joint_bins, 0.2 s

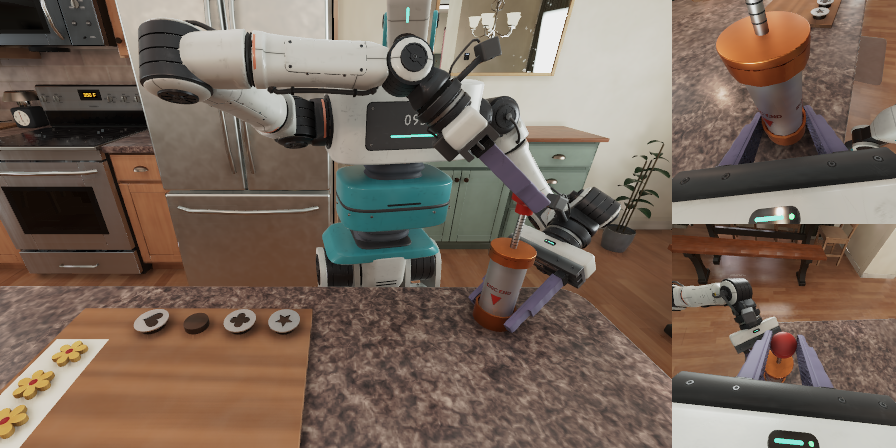R joints 116 34 -94 122 -89 42 29, 404 82 239, 30 70 -65, 92 -38 1, 40. L joints 11 37 -16 125 -106 74 -34, 402 76 22, 23 -76 -61, -96 -29 0, 65. Torso joints 385. Base. Camera 783 -273 411, -88 15 -45, 17 99 0

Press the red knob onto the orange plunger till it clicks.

128 128 128 128 128 128 128 59 128 128 128 128 128 128 128 110 128 128 128 128
